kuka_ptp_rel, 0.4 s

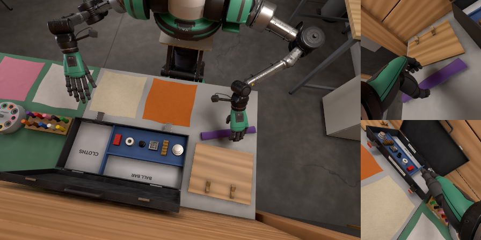R joints -3 59 34 127 74 -85 0, 418 -362 995, 3 0 -100, 94 33 3, 29, tips 56 104 74, 27 144 97, 5 153 102, -18 145 97, -40 123 85. L joints 70 76 -77 126 39 -70 76, 477 287 871, 2 1 -100, -96 -29 -2, 66, tips 15 -6 124, 21 -87 125, 4 -88 125, -12 -88 122, -27 -87 110. Torso joints 234. Base. Camera 771 96 1687, -34 -5 -94, -18 98 1

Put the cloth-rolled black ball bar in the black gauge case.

R: GRIP(29.3)
L: PTP_REL {A1 -1.14, A2 -0.36, A3 -0.51, A4 -1.04, A5 -0.94, A6 0.23, A7 1.27}
L: GRIP(58.0)
L: SET_thumb({thumb_x 0.3, thumb_y -1.7, thumb_z 0.1})
L: SET_index({index_x -0.1, index_y 4.1, index_z 0.0})
L: SET_middle({middle_x 0.1, middle_y 3.4, middle_z 0.1})
L: SET_ring({ring_x 0.0, ring_y 6.6, ring_z 0.0})
L: SET_little({little_x 0.3, little_y 3.5, little_z -0.3})
